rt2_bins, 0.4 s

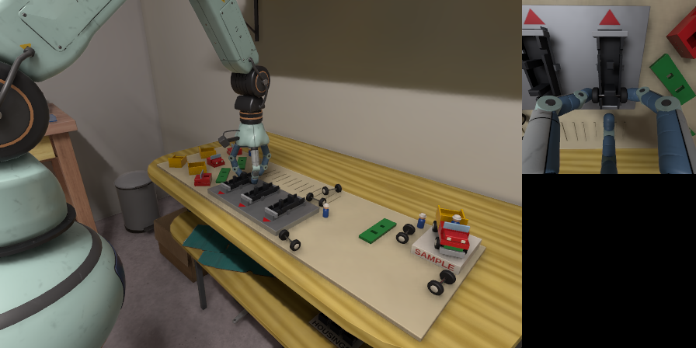R 476 85 44, -1 1 -100, 50 87 1, 46, tips 0 -33 147, 30 18 146, -22 13 144. Base. Camera -1 -508 384, 59 69 -41, 75 -66 -2

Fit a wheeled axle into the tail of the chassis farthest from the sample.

0 128 128 129 128 128 128 161 128 120 129 135 136 130 126 130 128 128 128 128
